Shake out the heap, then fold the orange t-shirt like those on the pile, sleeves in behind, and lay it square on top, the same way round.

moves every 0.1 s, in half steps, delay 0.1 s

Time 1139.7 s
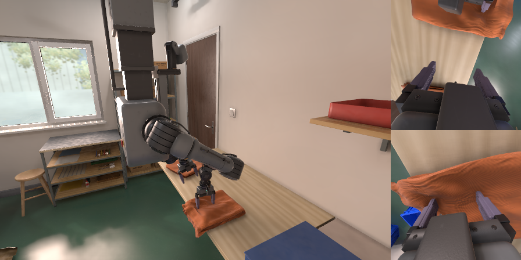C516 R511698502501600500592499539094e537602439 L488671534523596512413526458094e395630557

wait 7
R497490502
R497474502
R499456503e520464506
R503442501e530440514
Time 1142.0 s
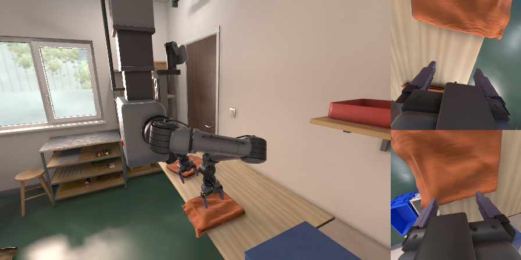C516 R523674476518598509588479543094e554574420 L487671534523597512413526458094e395630558

R500500500
R500500500
hold
hold
R503500501
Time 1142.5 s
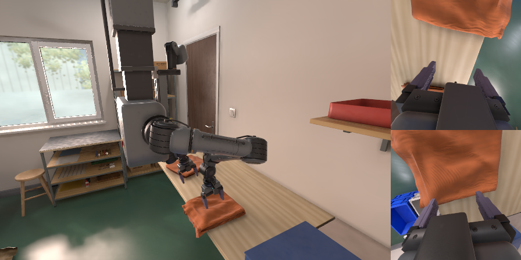C516 R523674475519598509588479543094e554574419 L487671534523597512413526458094e395630558

hold
hold
hold
B497500500
B489498501
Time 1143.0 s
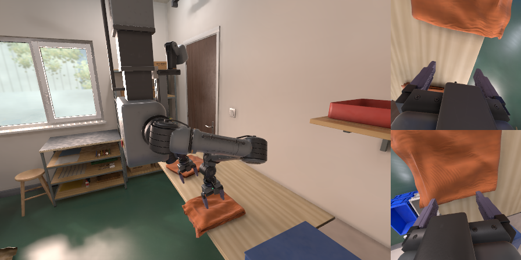C516 R523674476519598509588479543094e554574419 L487671534523596512413526458094e395630558

B476496501
R495502496 B463494502
B453492503
B446491503
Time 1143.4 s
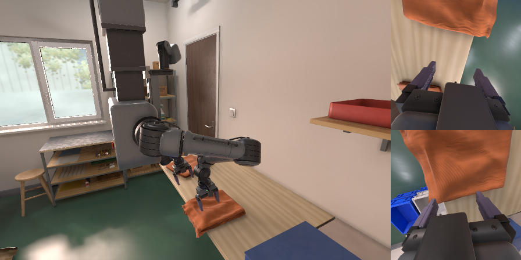C516 R513674469519598509587479544094e546574414 L477671527523597512414526457094e387630552

B441490503
B438490504
B438490504
B442491503
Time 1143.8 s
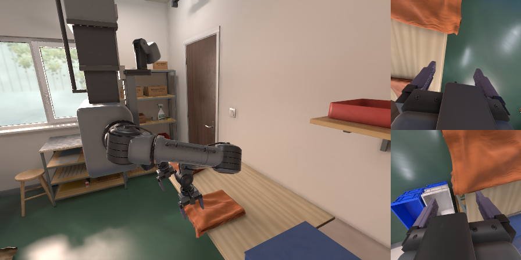C516 R491675455518598510587479545094e526574400 L454671512523597512414526456094e364630537

B449492503
B458493503
B468494502
B479496501
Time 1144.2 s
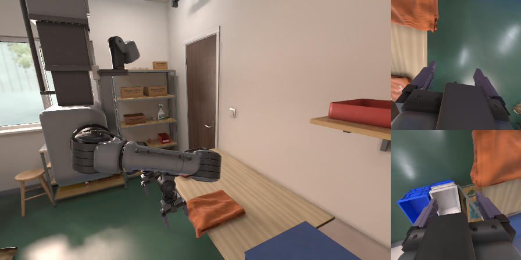C516 R473675443518598510587479546094e507574388 L436671500523597512414526455094e344630523

hold
hold
hold
hold
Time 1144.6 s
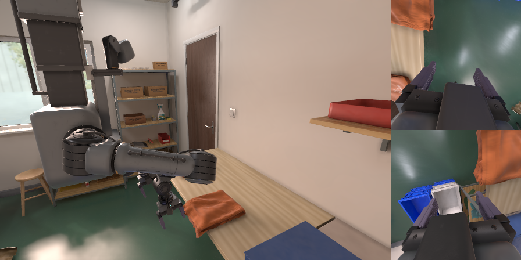C516 R471674441518598510586479546094e502574385 L433671499523596513415526455094e340630520

hold
hold
hold
hold
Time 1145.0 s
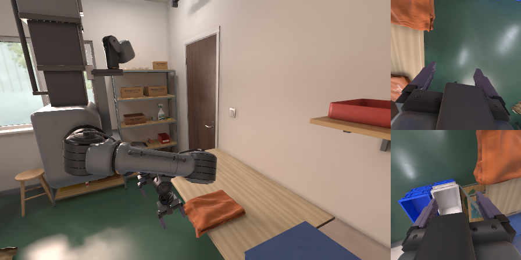C516 R471674441518598510586479546094e503574385 L433671498523597512414526455094e340630520

hold
R500504500 L500504500
R500512500e500512500 L500512500e500512500
R500524500e500526500 L500524500e501526502
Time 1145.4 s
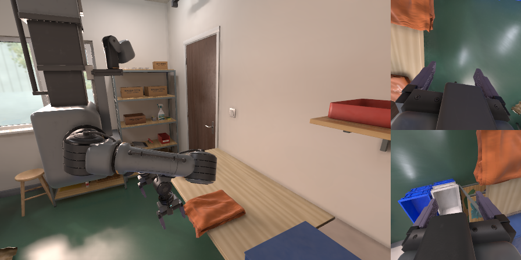C516 R471675441518598510586479546094e503574385 L433671498523596512414526455094e340630520

R500536500e500538500 L500536500e501538502
R500546500e500544500 L500546500e498542497
R500554500e498548501 L500554500e495544489
R499548498e500544500 L500548500e498542492
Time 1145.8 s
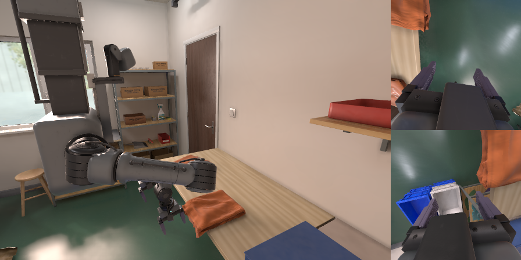C516 R471684441518598510586479546094e502582385 L433680498523596513414526455094e340637519

R499540498e500542500 L499540498e499540498
R501538502e500540500 L500538500e499540503
R501540502e500542500 L500540500e501540502
R500538500e500538500 L500538500e502540503
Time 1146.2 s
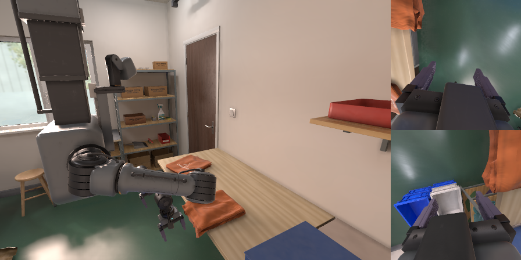C516 R471694441518598510586479546094e502591385 L433690498523596512414526455094e339647518

R499540498e500540500 L500540500e500540500
R500540500e500540500 L500540500e500540500
R500540500e500540500 L500540500e500540500
R500536500e500538500 L500538500e501540502
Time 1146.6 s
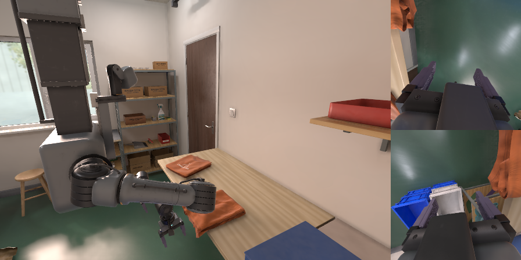C516 R470703441518598510586479546094e502600385 L433699498523597512414526455094e339656518

R500538500e500540500 L500538500e499540503
R500538500e500538500 L500536500e500540504
R500530500e503534501 L500528500e505538511
R500516500 L500516500e504524510
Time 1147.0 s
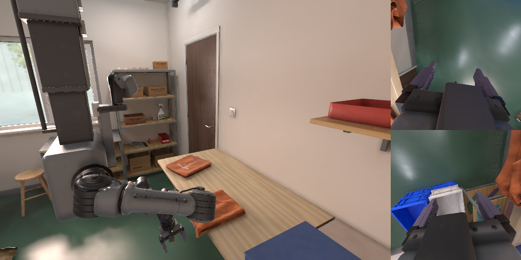C516 R470711441518598510586479546094e502609385 L433707498523596512415526455094e340664519

hold
hold
hold
hold
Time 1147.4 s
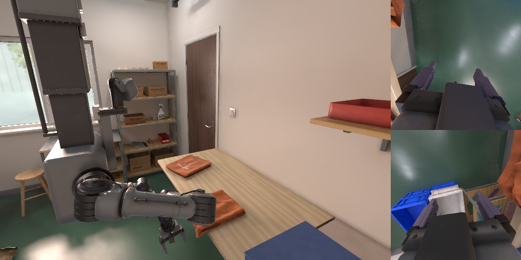C516 R471712441518598510586479546094e503611385 L433708498523597512414526455094e340667520

hold
Le507498507
Le519494523
Le529490536
Le537490541
